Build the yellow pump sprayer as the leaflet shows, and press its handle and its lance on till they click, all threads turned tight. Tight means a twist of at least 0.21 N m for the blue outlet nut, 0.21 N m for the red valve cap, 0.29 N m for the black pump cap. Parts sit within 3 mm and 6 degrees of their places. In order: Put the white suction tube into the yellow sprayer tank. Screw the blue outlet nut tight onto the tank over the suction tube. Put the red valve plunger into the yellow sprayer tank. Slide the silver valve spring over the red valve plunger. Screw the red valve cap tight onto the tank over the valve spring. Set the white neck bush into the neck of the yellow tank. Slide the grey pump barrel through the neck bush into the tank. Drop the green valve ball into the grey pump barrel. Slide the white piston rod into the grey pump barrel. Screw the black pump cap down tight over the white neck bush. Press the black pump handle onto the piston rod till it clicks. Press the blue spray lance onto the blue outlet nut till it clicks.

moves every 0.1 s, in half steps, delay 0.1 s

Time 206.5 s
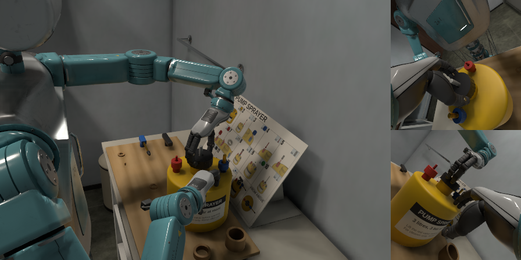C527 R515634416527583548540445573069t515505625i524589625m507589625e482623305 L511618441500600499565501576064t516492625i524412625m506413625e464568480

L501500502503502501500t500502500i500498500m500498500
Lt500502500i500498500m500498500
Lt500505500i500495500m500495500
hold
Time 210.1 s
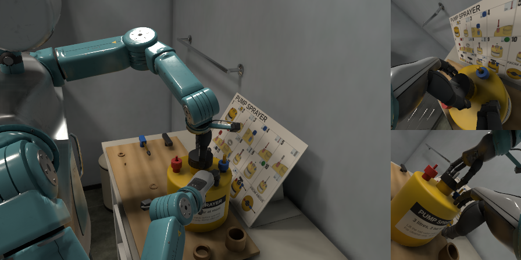C527 R515634416527583548540445573070t515505625i524589625m507590625e482623305 L511618440500600500514500401074t515498625i523409625m507409625e468553467

Li500505500m500505500
L501502502500500500500t500497500i500505500m499500500
L501502502501504502500t501500500i500501500m500501500
L501502502500506500500t501492500i500504500m500505500e501490497
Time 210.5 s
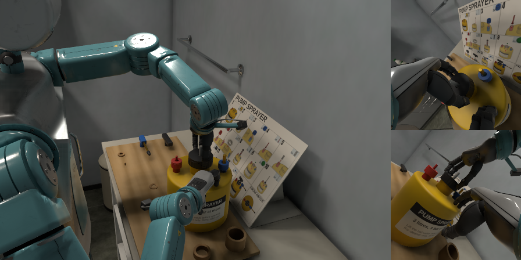C527 R515634416527583548540445573070t515505625i524589625m506590625e482623305 L511618440500600500518500402066t515493625i524413625m506411625e469555467

L503500501500536500500t501483499i500507500m500509499e491464508
L502500499500576500500t500479498i500509500m500509499e482450527
L501502502500600500500t500479498i499511500m500511499
L501502502500606500500
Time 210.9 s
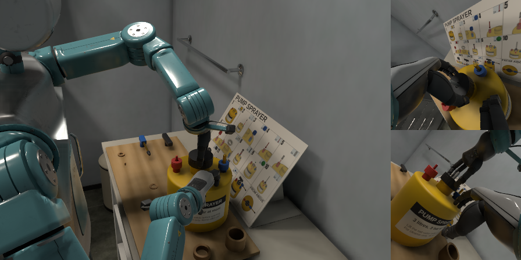C527 R515634416527583548540445573070t515505625i524589625m506590625e482623305 L511618440500600500481500402063t515491625i524413625m506413625e467549470

L501502502500608500500
L501502502498608501500
L499502503498606501500
L501502502500606500500e441502580
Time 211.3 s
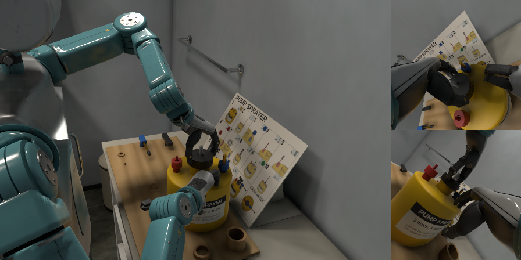C527 R515634416527583548540445573070t515505625i524589625m506590625e482623305 L511618440500600500416500446063t515491625i523414625m506413626e458545485

L501502502500606500500
L501502502498604501500e443502559
L502502503498594501500
L502502503498578501500
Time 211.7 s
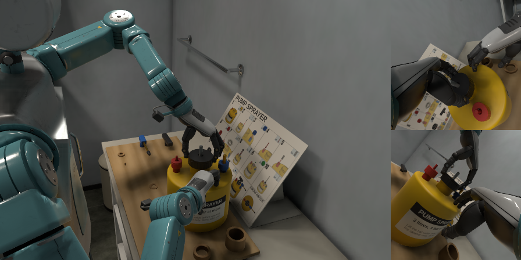C527 R515634416527583548540445573070t515505625i524589625m506590625e482623305 L510618440500600501402500520063t515491625i523413626m506413626e446545500

L502502503498566501500
Rm500487499 L504502502498564501500
L504502502500564500500e500550514
L504502502500566500500e508576512
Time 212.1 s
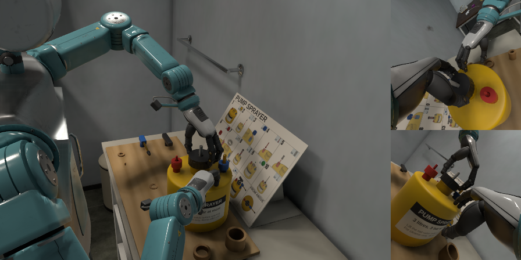C527 R515634416527583548540445573070t515505625i524589625m506590625e482623305 L510618441500600500428500570063t516491625i523414626m506413626e443551505

L504502502500568500500e514580503
L504502502500578500500
L504502502501592502500
L504502502501602502500
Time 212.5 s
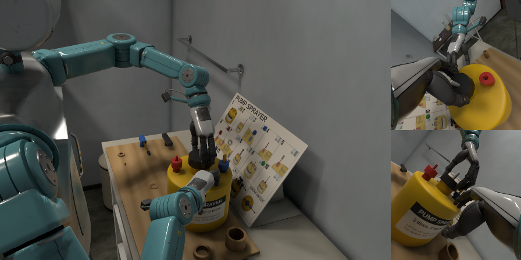C527 R515634416527584548541445573070t515505625i524589625m507589625e482623305 L510618441500600500478500598063t516491625i524414626m506413626e448565502

L503502501500606500500e565520428
L504502499500608500500
L504502499501606502500t499482498i500509499m500509498
L502502499501574502500t499493500i500504500m500504500
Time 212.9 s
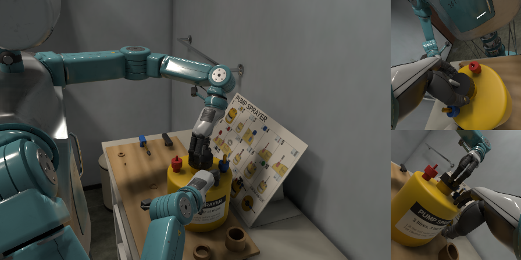C527 R515634416527584548541445573070t515505625i524589625m507589625e482623305 L511618441501600499545501589063t516491625i524413626m507414626e458568490

L502500499503532501500t500501500i500499500m500499500
Rm499488500 Lt500501500
Lt500501500i499498500m500498500
Lt499501500i500498500m500498500
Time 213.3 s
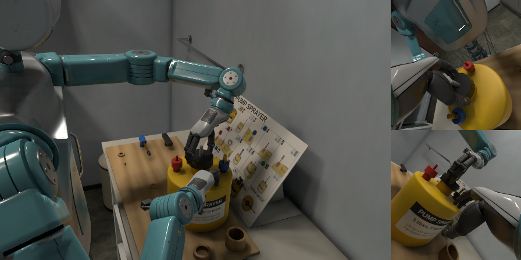C527 R515634416527583548541445573070t515505625i524589625m506589625e482623305 L511618441500600500565500576067t517494625i524412625m507412626e464568480

Lt499504500i500495500m500495500
Lt499505500i500496500m500496500
Lt499504500i500498500
L503502501500490500500
